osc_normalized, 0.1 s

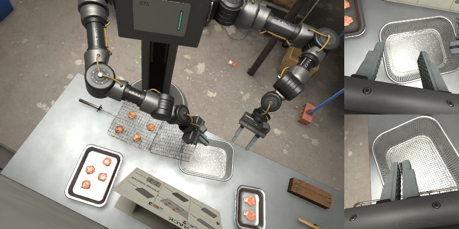R 524 255 159, 22 71 -67, 95 -30 -1, 5. L 532 388 216, 59 -31 -74, -46 -89 0, 52. Base. Camera 876 32 1137, -43 6 -90, -8 99 11

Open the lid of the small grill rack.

[0.002, 0.018, -0.033, 0.000, 0.000, 0.000, 0.88, 0.000, 0.000, 0.000, 0.000, 0.000, 0.000, 0.05, 0.000, 0.000, 0.000]
